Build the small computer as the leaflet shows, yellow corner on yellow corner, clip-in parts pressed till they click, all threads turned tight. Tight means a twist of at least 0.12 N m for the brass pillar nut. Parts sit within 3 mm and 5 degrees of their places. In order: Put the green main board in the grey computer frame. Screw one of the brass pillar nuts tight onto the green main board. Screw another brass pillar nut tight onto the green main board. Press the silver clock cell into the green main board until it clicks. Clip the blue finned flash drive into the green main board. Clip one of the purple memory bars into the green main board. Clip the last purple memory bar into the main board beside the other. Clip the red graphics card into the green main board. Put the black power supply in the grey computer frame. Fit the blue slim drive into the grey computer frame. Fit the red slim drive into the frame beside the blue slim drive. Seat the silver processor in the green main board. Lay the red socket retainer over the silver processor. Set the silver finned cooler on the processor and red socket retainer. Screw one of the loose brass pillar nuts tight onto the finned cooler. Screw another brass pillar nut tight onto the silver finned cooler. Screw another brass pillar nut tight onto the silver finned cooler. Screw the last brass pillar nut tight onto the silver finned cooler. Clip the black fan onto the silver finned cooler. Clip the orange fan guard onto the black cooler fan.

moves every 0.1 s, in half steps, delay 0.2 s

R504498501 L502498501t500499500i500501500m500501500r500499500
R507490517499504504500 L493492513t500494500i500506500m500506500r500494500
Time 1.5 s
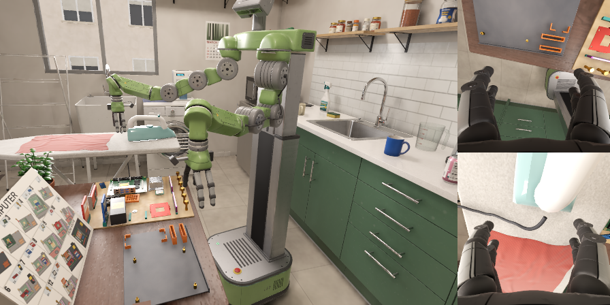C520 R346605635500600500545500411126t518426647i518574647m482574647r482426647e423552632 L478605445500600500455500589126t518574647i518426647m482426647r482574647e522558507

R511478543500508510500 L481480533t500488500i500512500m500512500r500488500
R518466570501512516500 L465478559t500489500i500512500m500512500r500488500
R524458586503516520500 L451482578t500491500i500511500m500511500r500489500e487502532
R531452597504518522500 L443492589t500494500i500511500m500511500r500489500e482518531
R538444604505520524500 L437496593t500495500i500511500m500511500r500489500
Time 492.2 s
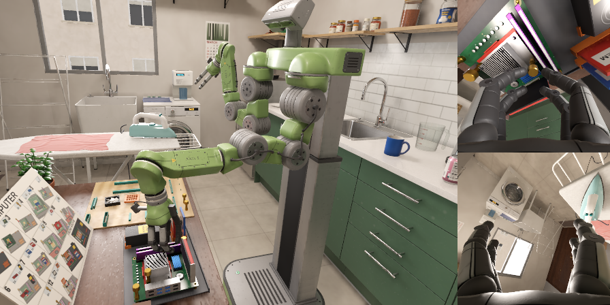C520 R470535662456562565445539426126t518426647i518574647m482574647r482426647e513568598 L459634418518598501529494596023t518520647i518481646m482481646r482519646e517566451

Lt500497499i500502500m500502500r500498500
L502498501500502500500t500494499i500504500m500505500r500496500
L502498501500504500500t500495500
Lt500496500i500504500m500505500r500496500
L503500499500502500500t500501500i500499500m500505500r500496500
L501500498500510500500
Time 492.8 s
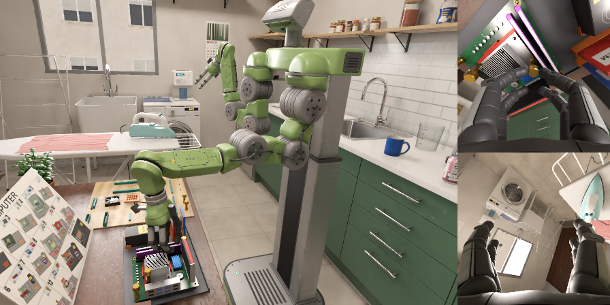C520 R469535662456562565445539426126t518426647i518574647m482574647r482426647e513568598 L459634418518598501530494595016t518515646i518483647m482485646r482516646e517566451

L499500493500550500500t500499500i500501500m500501500r500501500
L496498489500592500500t500495499i500507498m500504498r500496499
L492498489501614503500t500491497i500512496m500509496r500492496
L491500491502618501500t500490496i500514495m500511495r500488495
L489500495500620500500
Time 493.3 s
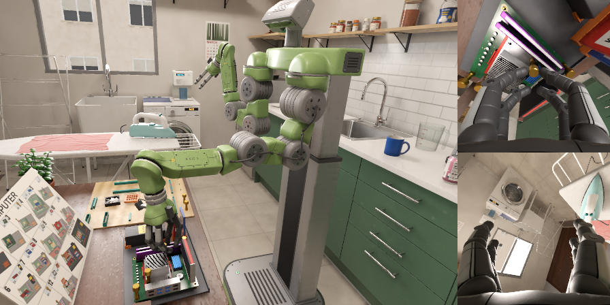C520 R469535662456562565445539426126t518426647i518574647m482574647r482426647e513568598 L458634416517598493568494573015t518515647i518484646m482490646r482512646e518571453

L488500497500620500500r500494498
L487498500499620502500
L488498503500620500500
L489498506500620500500
L489500508502620501500
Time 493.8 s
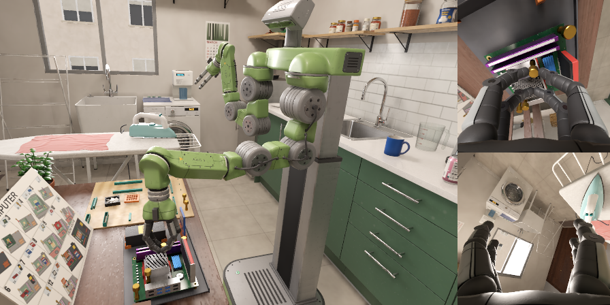C520 R469535662456562565445539426126t518426647i518574647m482574647r482426647e513568598 L454634415504598483599494486013t518514646i518485646m482494644r482507644e523579456

L492498512502620501500
L493498514500620500500
L498498514499620502500
L501498516500620500500
L504498515500620500500
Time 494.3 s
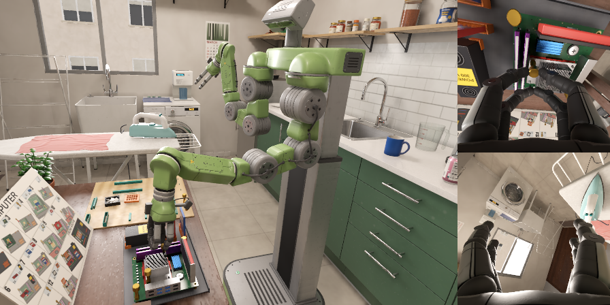C520 R470535662456562565445539426126t518426647i518574647m482574647r482426647e513568598 L451634418486599490525494403013t518514646i518486646m482494644r482507644e529586457

L507498514502618501500
L509498513502618501500
L512500512500620500500
L515498509500620500500
L516498508500620500500
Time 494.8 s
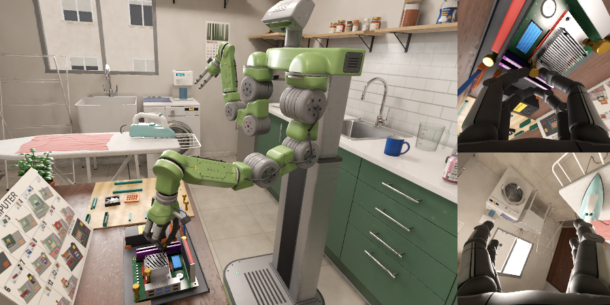C520 R469535662456562565445539426126t518426647i518574647m482574647r482426647e513568598 L452634422484598507436494423013t518515646i518486646m482494644r482507644e528587454

L516500503500620500500
L515498501501612498500
L511498501501572498500
L506498501
L504498502500504500500
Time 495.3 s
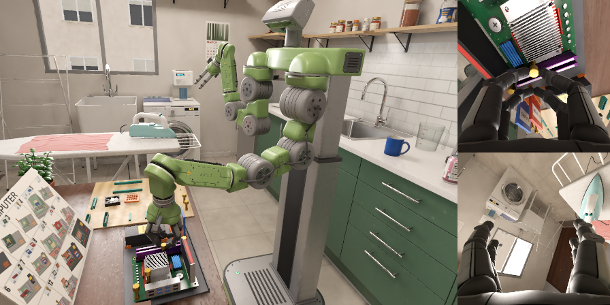C520 R470535662456562565445539426126t518426647i518574647m482574647r482426647e513568598 L456634423499598518403494525013t519514646i518485646m482494644r482507644e522586450

hold
Lt500492497i501509496m500504498r500496498
L504494502t500497499i500503499m500501499r500499499
L503490504500490500500t500501500i500499500m500499500r500501500
L498490504500450500500t500501500i500499500m500499500r500501500
L492494503500406500500t500502500i500499500m500498500r500502500
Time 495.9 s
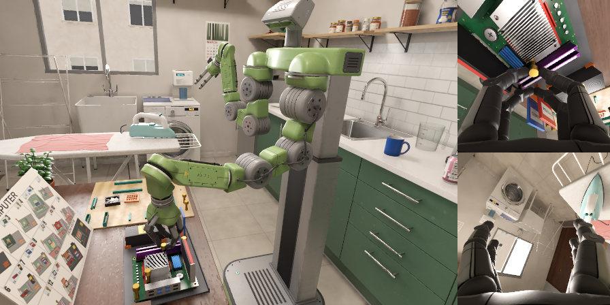C520 R469535662456562565445539426126t518426647i518574647m482574647r482426647e513568598 L456634423500598518405494530014t519515647i518485646m482494644r482507644e522586450

L489498499500384500500t500503500i500498500m500497500r500503500
L486500496500380500500t500503500i500497500m500494501r500506501
L486500493500380500500i500498500m500493501r500506501
L489500490500380500500m500493502r500506502
L493498488500380500500m500494502r500505502
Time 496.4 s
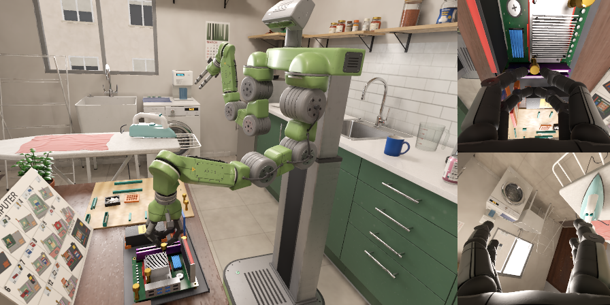C520 R470535662456562565445539426126t518426647i518574647m482574647r482426647e513568598 L453633423486598511416494447021t519518647i518482646m482489644r482512644e527586454

L495498487500380500500m500495502r500504502
L498500486500380500500r500503501
L501500485500382500500
L505500485500382500500
L507498486498380499500m500499500
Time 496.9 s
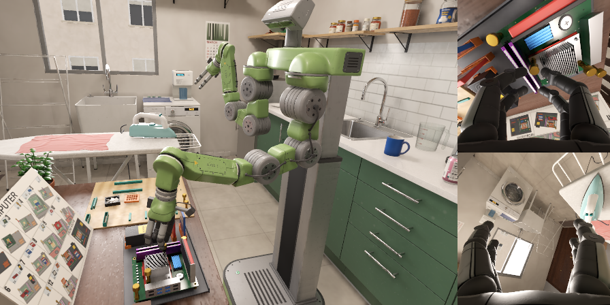C520 R470535662456562565445539426126t518426647i518574647m482574647r482426647e513568598 L450633419484598494506495400021t519519647i518481646m482482647r482518646e529584457

L510498487500380500500
L512498488500380500500
L515500492500380500500
L516498494500380500500
L517498497500380500500e473472487
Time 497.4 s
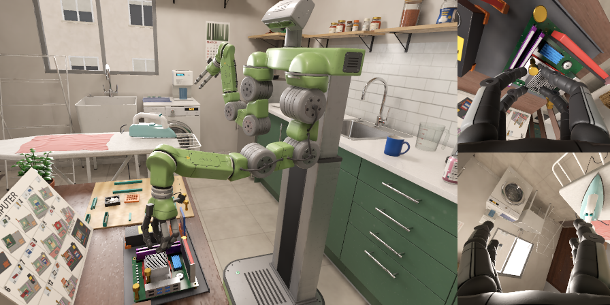C520 R469535662456562565445539426126t518426647i518574647m482574647r482426647e513568598 L453633416498599483590494458021t519519647i518481646m482481647r482519647e524577456

L517498501500380500500e472482485
L516498503500380500500e475492484
L515500505500380500500e479496483
L514500509500380500500e484494483
L512500512500386500500
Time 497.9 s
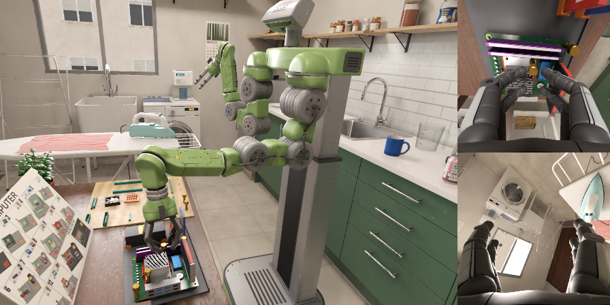C520 R469535662456562565445539426126t518426647i518574647m482574647r482426647e513568598 L457633416513598489586494550021t519519647i518481646m482481647r482519647e519573454

L507504508500426500500
L504508502
L502506501500496500500
L502502501
hold
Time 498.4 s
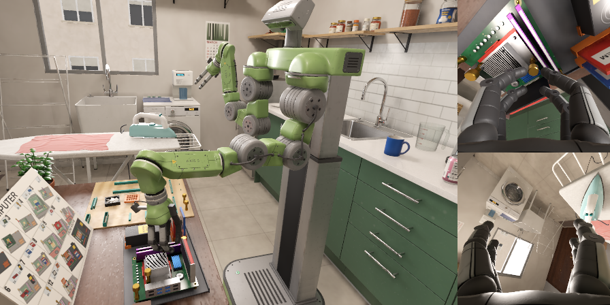C520 R470535662456562565445539426126t518426647i518574647m482574647r482426647e513568599 L459634418518598501529494596021t519519647i518481646m482481647r482519647e517570451

hold
Lt500497500i500502500m500503500r500497500
L503500499500502500500t500495500i500505500m500505500r500495500
L503500499500504500500m500505500
Lt500495500i500502500m500505500r500495500e497520496
L503498499500502500500t500499500m500501500r500499500
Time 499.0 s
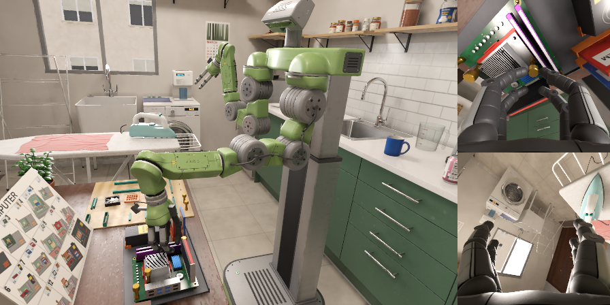C520 R469535662456562565445539426126t518426647i518574647m482574647r482426647e513568598 L459634418518598501530494595016t519515647i518483647m482484647r482515647e517571451

L501498498500510500500t500496498i500507497m500505498r500495498
L498500495500550500500t500493497i500512496m500509496r500491496
L494500490502592501500t500491496i500515494m500512495r500488495
L492498489502614501500
L488498492500620500500t500490496i500514495
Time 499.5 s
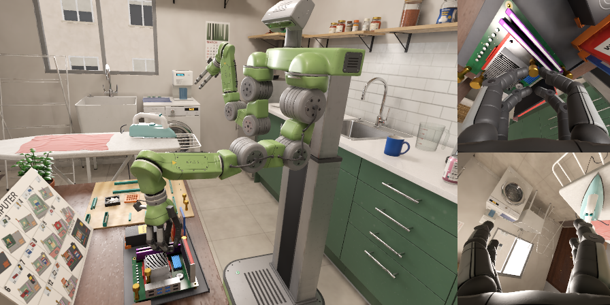C520 R469535662456562565445539426126t518426647i518574647m482574647r482426647e513568598 L458634417517598495560494580013t519514646i518485646m482493644r482507644e517575452

L487498494500620500500
L487498499500620500500
L487498500501620503500
L487498505502620501500
L489498508500618500500
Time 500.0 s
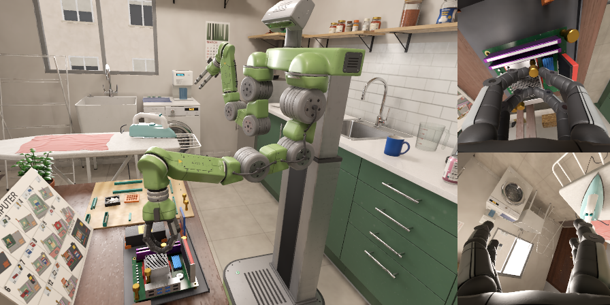C520 R469535662456562565445539426126t518426647i518574647m482574647r482426647e513568598 L454634415504598483599494486013t519514646i518485646m482494644r482506643e522585456

L490498511500620500500
L494498513500620500500
L495498515502620501500
L499498515502620501500
L501498516500618500500
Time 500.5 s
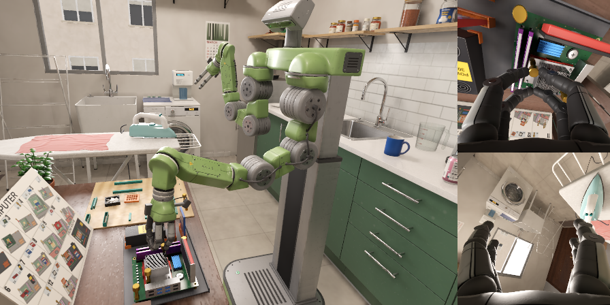C520 R469535662456562565445539426126t518426647i518574647m482574647r482426647e513568598 L451634417488598487545494411013t519514647i518486646m482494644r482506643e526591457

L506498516500618500500
L508498515500620500500
L512498512502620501500
L513498510502620501500
L516498508500620500500
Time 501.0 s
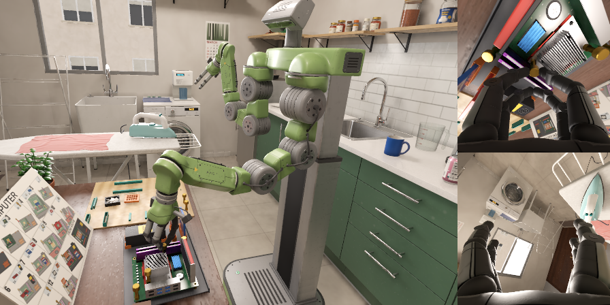C520 R469535662456562565445539426126t518426647i518574647m482574647r482426647e513568598 L452634422484598506435494424012t519515647i518486646m482494644r482506643e527593454

L517498506500618500500
L517498501500618500500
L516498499500612500500
L512498499500572500500
L504498500500528500500
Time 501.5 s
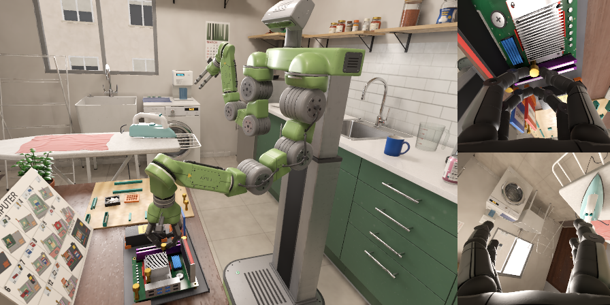C520 R469535662456562565445539426126t518426647i518574647m482574647r482426647e513568599 L456634423497598518402494518012t519514647i518486646m482494644r482506643e522591450

hold
hold
L502492501500498500500t499492497i501510496m500504498r500496498
L502488501500490500500t500497499i500503499m500501499r500499499
L496488503500450500500t500501500i500499500m500499500r500501500
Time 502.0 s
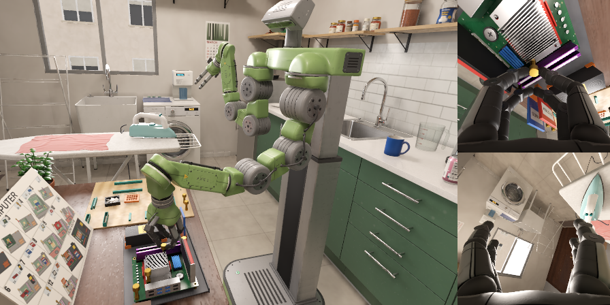C520 R469535662456562565445539426126t518426647i518574647m482574647r482426647e513568599 L456634423500598518405494530013t519514647i518486647m482494644r482506643e521590449

L490490502500408500500t500501500i500499500m500499500r500501500
L488496501500384500500t500502500i500499500m500498500r500502500
L488500497500380500500t500503500i500498500m500497500r500503500
L488500492498380499500t500504500i500497500m500493501r500507501
L487500490498380499500
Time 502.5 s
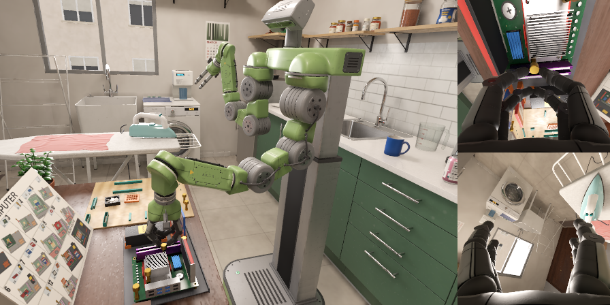C520 R470535662456562565445539426126t518426647i518574647m482574647r482426647e513568599 L453633423489598514406495466016t519516647i518484647m482492644r482508644e524590451

L490500489500380500500t500501500m500494502r500506502
L495500487499380502500m500495502r500505502
L498498486499380502500r500504502
L502498486500382500500m500497501r500503501e496494509
L504498486500382500500e489490506
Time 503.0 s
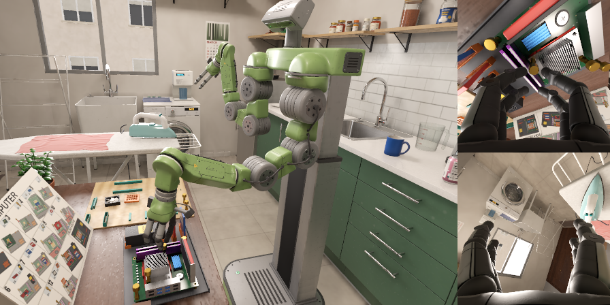C520 R469535662456562565445539426126t518426647i518574647m482574647r482426647e513568598 L451633420483598497485494401022t519519647i518481647m482484646r482516646e528590455

L507500486500380500500r500502500
L509500486500380500500m500499500
L512500488500380500500
L515498492498380499500
L518498495498380499500
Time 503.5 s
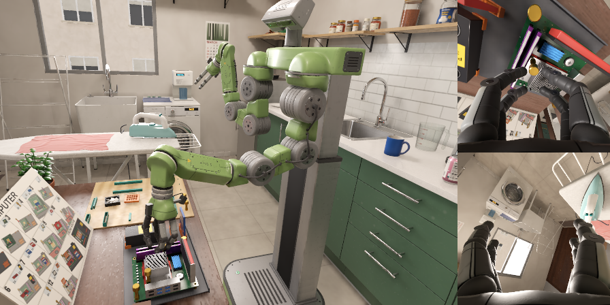C520 R469535662456562565445539426126t518426647i518574647m482574647r482426647e513568598 L452633416496599483586494448022t519519647i518481647m482481646r482519646e524585456

L517498497500380500500
L515498501500380500500
L516498503500380500500
L516498508500380500500e484472483
L515498509500380500500e488486483
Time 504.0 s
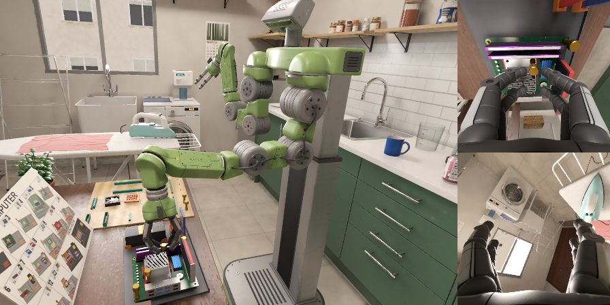C520 R469535662456562565445539426126t518426647i518574647m482574647r482426647e513568598 L457633416514598489586494550022t519519647i518481647m482481646r482519646e519574454

L511500510500388500500e492496485
L506504505500428500500e495504491
L503510504500472500500
hold
hold
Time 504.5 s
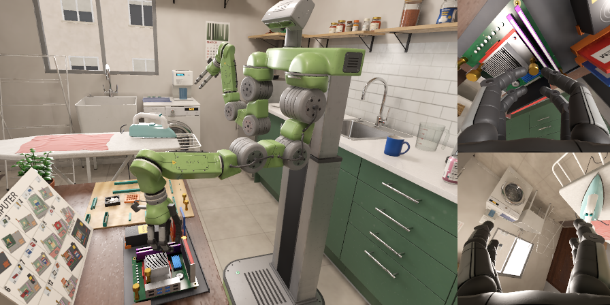C520 R470535662456562565445539426126t518426647i518574647m482574647r482426647e513568599 L459634418518598501529494596022t519519647i518481647m482481646r482519646e517574451

L503500499
L503500499
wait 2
Lt499494500i500506500m500505500r500496500
L503498499500502500500
Lt500494500r500496500
L502500501500502500500t500499499i500501499m500505500r500495500
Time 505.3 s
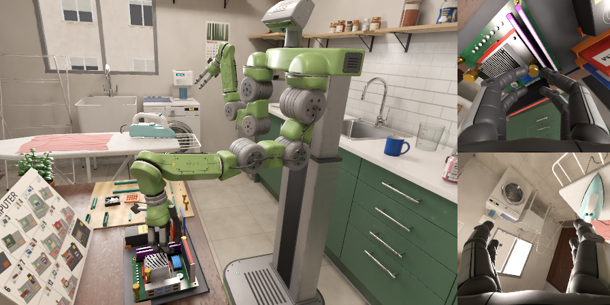C520 R469535662456562565445539426126t518426647i518574647m482574647r482426647e513568599 L459634418518598501529494595015t518515647i518484647m482484647r482517646e517574451

L502500501500504500500t500499499m500504500
L501500498500512500500r500496500
L499498493500550500500t500495499i500508498m500503499r500497499
L494498490501590503500t500491497i500513496m500507496r500493496
L492500489502614501500t500488496i500516494m500511495r500490495
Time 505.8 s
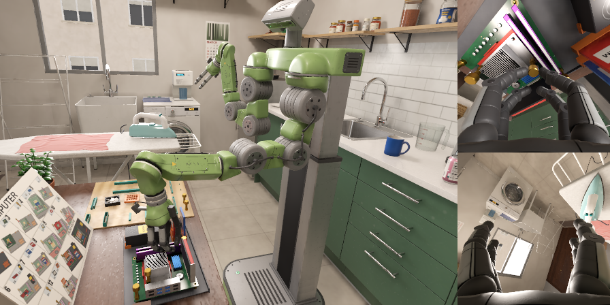C520 R469535662456562565445539426126t518426647i518574647m482574647r482426647e513568599 L458634417518598498544494590015t518515647i518484647m482489646r482512646e517575451

L491500491500618500500m500509496
L487498494500620500500
L487498499500620500500
L487500500500620500500
L487500505499620502500
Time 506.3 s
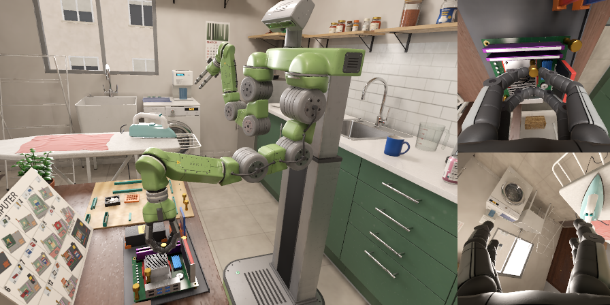C520 R470535662456562565445539426126t518426647i518574647m482574647r482426647e513568599 L455634415509598485598493518013t518514647i518485647m482494644r482507643e519583454

L488500507502620501500
L490498511502620501500
L492498512500620500500
L495500515500620500500
L499498515500618500500
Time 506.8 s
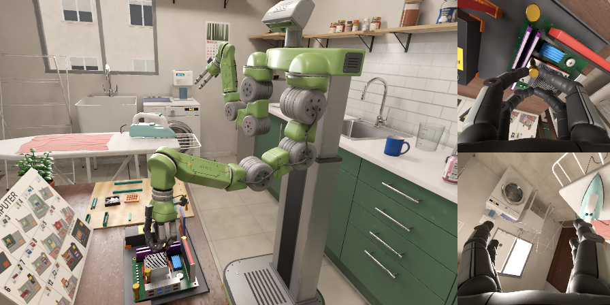C520 R469535662456562565445539426126t518426647i518574647m482574647r482426647e513568598 L451634417489598486555494416013t518514647i518485647m482494644r482507643e526593456

L501498516502618501500
L504500515502620501500
L508500515500620500500
L511498514500620500500
L513500510500620500500
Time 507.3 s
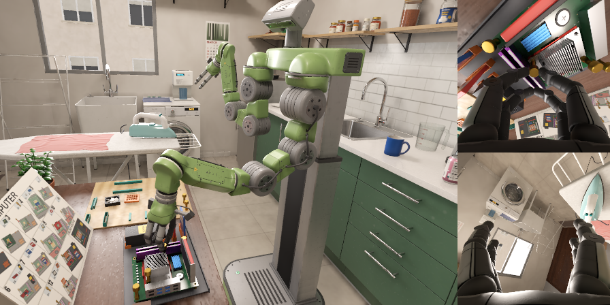C520 R470535662456562565445539426126t518426647i518574647m482574647r482426647e513568599 L451634421483598503453494412012t519514647i518486647m482494644r482507643e527595454

L516498508502620501500
L517498506502618501500
L517500501500618500500
L516498499500612500500
L512498499500572500500
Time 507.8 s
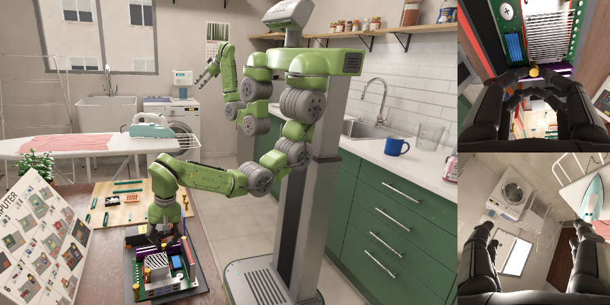C520 R469535662456562565445539426126t518426647i518574647m482574647r482426647e513568599 L455634423494598517400494499012t519514647i518486647m482494644r482507643e523593450

L506498501500528500500
Le493510497
hold
hold
L502492501t500491496i500510496m500504498r500496498
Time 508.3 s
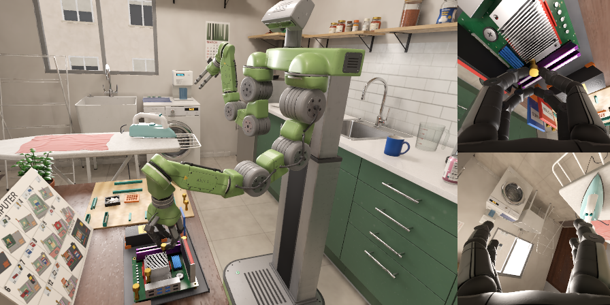C520 R469535662456562565445539426126t518426647i518574647m482574647r482426647e513568599 L456634423500598518405494531012t519514647i518486647m482494644r482507643e521593449

L502488501500488500500t500497499i500504499m500501500r500499500
L496488503500448500500t500501500i500499500m500499500r500501500
L490490502498408499500t500501500i500499500m500499500r500501500
L488496501498386499500t500502500i500498500m500498500r500502500
L488498497500382500500t500503500i500498500m500497500r500503500
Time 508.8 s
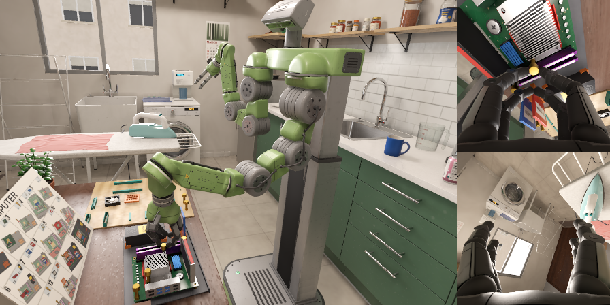C520 R469535662456562565445539426126t518426647i518574647m482574647r482426647e513568599 L455633423494598517400494498015t519515648i518484647m482493644r482508644e523593450

L488500492500382500500t500505500i500496500m500493501r500506501
L487500490500382500500i500497500m500491502r500507502
L490500489500382500500t500501499m500492502r500507502
L494498489499382502500m500494502r500505502
L500498487499380502500r500504501
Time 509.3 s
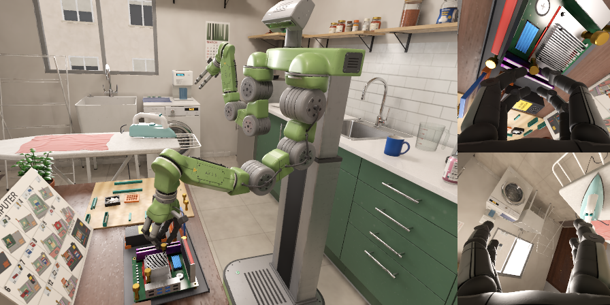C520 R469535662456562565445539426126t518426647i518574647m482574647r482426647e513568598 L451633421483599503453495412024t519520647i518481647m482485645r482515645e527593454

L502500486500380500500
L503500484500382500500m500499500
L505500485498382499500m500499500
L509498486498382499500
L512498488500382500500
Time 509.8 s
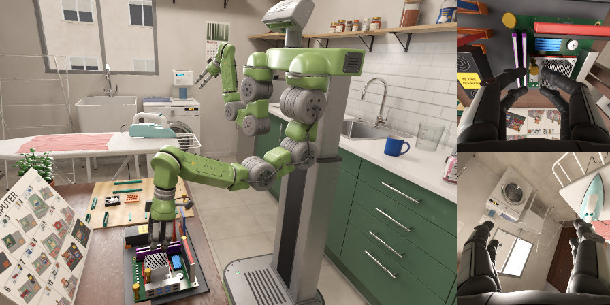C520 R470535662456562565445539426126t518426647i518574647m482574647r482426647e513568599 L451633417488598488545494411023t519519647i518480647m482482647r482519646e527591456

L515498492500382500500
L516498494500382500500
L517498497500380500500
L518498500500380500500
L516498503500382500500
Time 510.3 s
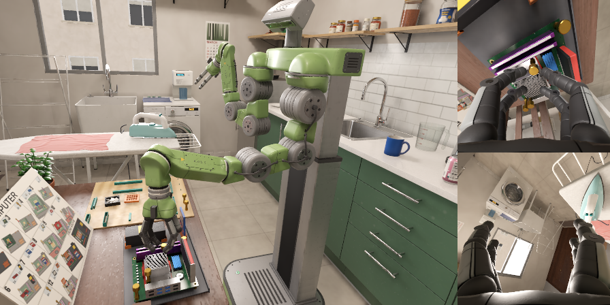C520 R469535662456562565445539426126t518426647i518574647m482574647r482426647e513568599 L455633415507598484600494506023t519519647i518480647m482481647r482519646e521581455

L514500507500390500500
L511506505500428500500
L506510501500470500500
L503508499
hold
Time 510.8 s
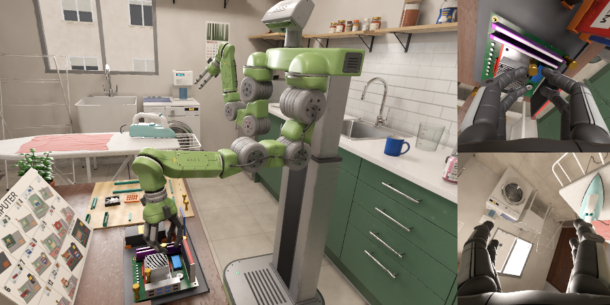C520 R469535662456562565445539426126t518426647i518574647m482574647r482426647e513568599 L458634416516598493569493572023t519519647i518480647m482481647r482519646e518573453

hold
hold
L503500499500502500500t500495500i500506499m500505500r500495500
hold
L503500499500502500500t500495500i500506500m500505500
L500498500499504502500t500495500i500500499m500505500r500495500
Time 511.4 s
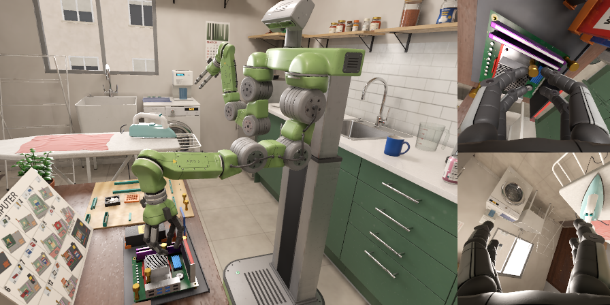C520 R469535662456562565445539426126t518426647i518574647m482574647r482426647e513568599 L458635416517598493569493572016t519516647i518483647m482484647r482516646e518574453

Lt500499499i500502499m500502499r500499499
L501500498500510500500t500495498i500508497m500506498r500494498
L497500496500548500500t500492496i500513495m500510495r500491495
L492498494500590500500t500491496i500514494m500511495r500489495
L488498497500612500500t500490497i500514495r500492497
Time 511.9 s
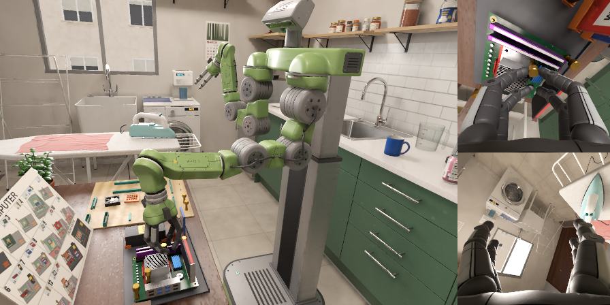C520 R469535662456562565445539426126t518426647i518574647m482574647r482426647e513568599 L457635416515598490579494561014t519514646i518485646m482491645r482509644e518575453

L487498499500618500500m500505498
L486498502502618501500t500491496
L487498505502618501500
L488498507500618500500
L490498511500618500500
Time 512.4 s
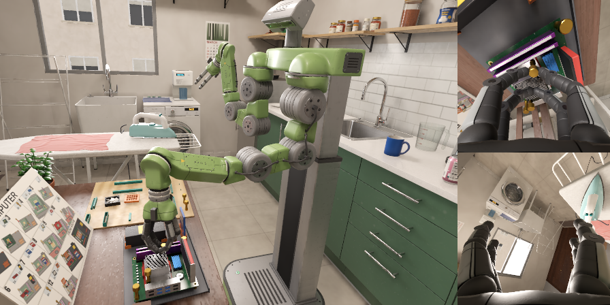C520 R470535662456562565445539426126t518426647i518574647m482574647r482426647e513568599 L453635415500599483593494464013t519514647i518485646m482494643r482506643e523584456

L494498513500616500500
L496498514502616501500
L499498515502618501500
L502498514500618500500
L502498514500618500500
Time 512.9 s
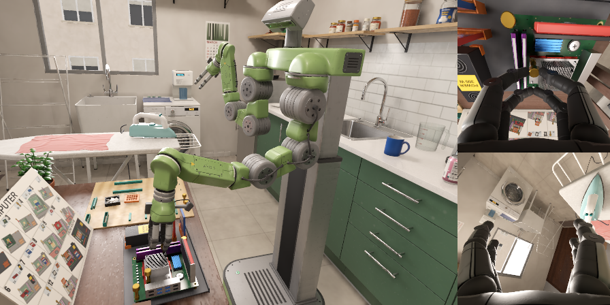C520 R470535662456562565445539426126t518426647i518574647m482574647r482426647e513568599 L451635419485599492515494401012t520514646i518486646m482494643r482506643e528590456

L502498514502618501500
L504498515502618501500
L505498513501610503500
L502498510502572501500
L498498508502530501500t498492497i501510496
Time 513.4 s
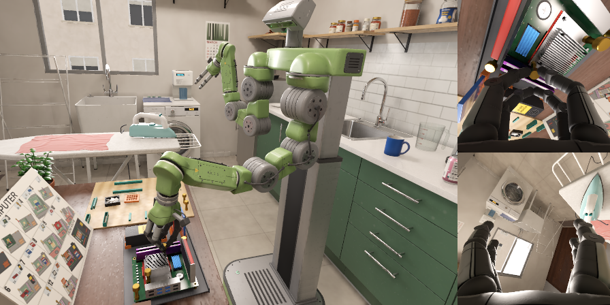C520 R470535661456562565445539426126t518426647i518574647m482574647r482426647e513568598 L453635421485599507429494429009t521513645i518488646m482494643r482506643e528591454

Li501511496
Li502511496
L497496507t499494498i501508497m500504498r500496498
L497492507500498500500t499498499i500503499m500501499r500499499
L496486509500492500500t500501500i500499500m500499500r500501500
L493486506500466500500i500499500m500499500r500501500
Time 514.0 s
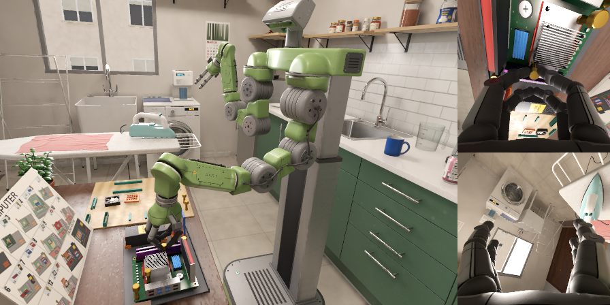C520 R470535661456562565445539426126t518426647i518574647m482574647r482426647e513568598 L453634422487598511416494447009t520512646i518487646m482494643r482506643e526591453

L493494501500442500500t500501499i500500499m500498500r500502500
L499506497500454500500t500502500i500499499m500497500r500503500
L501512498t500504500i500497500m500497500r500504500
L504510497
Lt500502500
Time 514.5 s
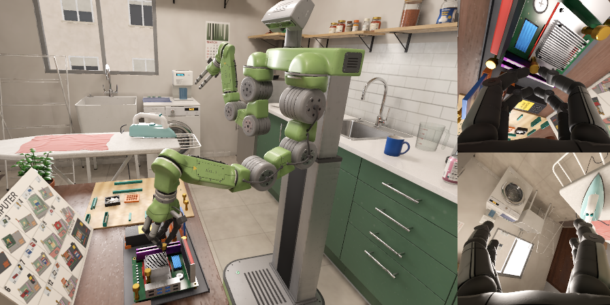C520 R470535662456562565445539426126t518426647i518574647m482574647r482426647e513568599 L451633422484598506435494425015t520515645i518485646m482491644r482509643e527590454

Lm500499500
L502498501t499500500m500496501r500503501
Lt498499501i500501501m500497503r500504503
Lt498497501i500504501m500499503r500501503
hold
